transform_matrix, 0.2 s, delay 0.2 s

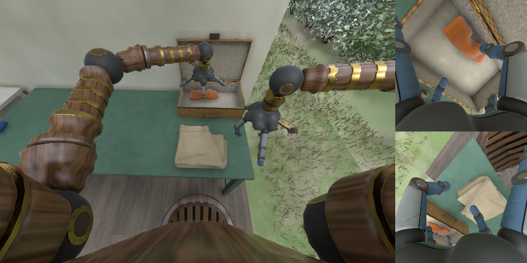R 438 -247 1036, 1 1 -100, 1 100 1, 77, tips 0 -48 179, 146 0 158, 0 49 179, -146 0 157. L 856 -33 977, 34 0 -94, 94 2 34, 119, tips 0 70 179, 146 0 157, 0 -69 179, -144 0 159. Base. Head 0 56. Camera 108 -2 1549, 55 0 -83, 1 -100 0
right matrix: -1.000 0.007 0.007 0.438 0.007 1.000 0.005 -0.247 -0.007 0.005 -1.000 1.036; gripper: 0.077; thumb: 0.000 -0.048 0.179; index: 0.146 0.000 0.158; middle: 0.000 0.049 0.179; ring: -0.146 0.000 0.157
left matrix: -0.016 0.939 0.344 0.856 1.000 0.019 -0.005 -0.033 -0.011 0.344 -0.939 0.977; gripper: 0.119; thumb: 0.000 0.070 0.179; index: 0.146 0.000 0.157; middle: 0.000 -0.069 0.179; ring: -0.144 0.000 0.159
base: 0.000 0.000 0.000
head: 0.005 0.979

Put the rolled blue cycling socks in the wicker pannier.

right matrix: -1.000 0.007 0.008 0.438 0.007 1.000 0.003 -0.246 -0.008 0.003 -1.000 1.037; index: 0.145 0.000 0.158; ring: -0.145 0.000 0.158
left matrix: -0.256 0.941 0.223 0.808 0.966 0.253 0.043 0.012 -0.016 0.226 -0.974 1.017; gripper: 0.120; thumb: 0.000 0.069 0.179; ring: -0.147 0.000 0.157
